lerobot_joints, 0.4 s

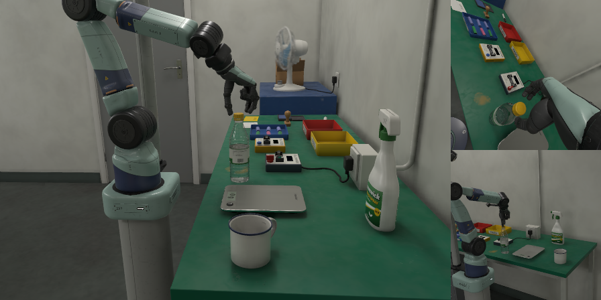R joints -82 -17 -5 123 33 52 -64, 0 331 228, 0 0 -100, -58 81 0, 48, tips 16 15 124, 23 78 125, 6 78 126, -10 41 61, -22 40 55. Camera 1115 395 435, -95 -10 -29, -9 100 -3
{"j1.pos": -82.5, "j2.pos": -16.7, "j3.pos": -4.6, "j4.pos": 123.3, "j5.pos": 32.8, "j6.pos": 51.9, "j7.pos": -63.6, "grip.pos": 50, "thumb_x.pos": 16.2, "thumb_y.pos": 14.9, "thumb_z.pos": 124.4, "index_x.pos": 23.4, "index_y.pos": 77.6, "index_z.pos": 125.5, "middle_x.pos": 6.4, "middle_y.pos": 78.1, "middle_z.pos": 125.6, "ring_x.pos": -10.1, "ring_y.pos": 41.3, "ring_z.pos": 60.9, "little_x.pos": -22.0, "little_y.pos": 40.1, "little_z.pos": 54.9}

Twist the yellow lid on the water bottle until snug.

{"j1.pos": -87.0, "j2.pos": -5.9, "j3.pos": -12.4, "j4.pos": 111.7, "j5.pos": 36.8, "j6.pos": 76.8, "j7.pos": -99.2, "grip.pos": 49, "thumb_x.pos": 15.8, "thumb_y.pos": 15.2, "thumb_z.pos": 124.4, "index_x.pos": 23.4, "index_y.pos": 77.8, "index_z.pos": 125.5, "middle_x.pos": 6.3, "middle_y.pos": 78.7, "middle_z.pos": 125.5, "ring_x.pos": -10.1, "ring_y.pos": 40.3, "ring_z.pos": 65.9, "little_x.pos": -21.6, "little_y.pos": 39.2, "little_z.pos": 58.8}
